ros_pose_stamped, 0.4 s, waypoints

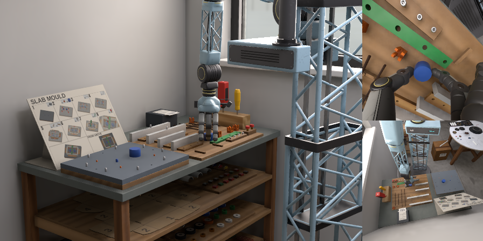R 606 -86 901, 1 0 -100, -73 69 0, 41, tips 0 -33 176, 30 124 157, 0 31 178, -30 124 157. Base. Camera -1216 1608 1543, 75 -63 -23, -64 -76 -1
pose: {position: {x: 0.6063, y: -0.0857, z: 0.9007}, orientation: {x: -0.395, y: 0.919, z: 0.000, w: 0.003}}
gripper: {position: 0.0407}
thumb: {thumb_x: 0.0000, thumb_y: -0.0329, thumb_z: 0.1763}
index: {index_x: 0.0303, index_y: 0.1244, index_z: 0.1571}
middle: {middle_x: 0.0000, middle_y: 0.0311, middle_z: 0.1783}
ring: {ring_x: -0.0303, ring_y: 0.1244, ring_z: 0.1571}
base: {forward: 0.0000, left: 0.0000, turn_left: 0.000}

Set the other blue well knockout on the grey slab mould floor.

pose: {position: {x: 0.6064, y: -0.0856, z: 0.9186}, orientation: {x: -0.397, y: 0.918, z: 0.001, w: 0.003}}
gripper: {position: 0.0228}
thumb: {thumb_x: 0.0000, thumb_y: -0.0069, thumb_z: 0.1663}
index: {index_x: 0.0303, index_y: 0.1121, index_z: 0.1667}
middle: {middle_x: 0.0000, middle_y: -0.0080, middle_z: 0.1613}
ring: {ring_x: -0.0303, ring_y: 0.1121, ring_z: 0.1667}
base: {forward: 0.0003, left: 0.0000, turn_left: -0.001}
